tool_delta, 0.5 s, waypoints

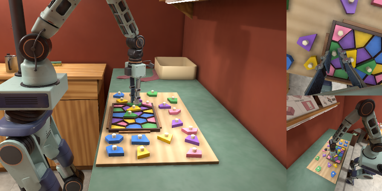R -34 421 1168, 0 100 0, 56 0 -83, 23. Base. Camera 477, 1 32 95, 100 -2 0

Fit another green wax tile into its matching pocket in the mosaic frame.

R509494478500500499501 B500500500
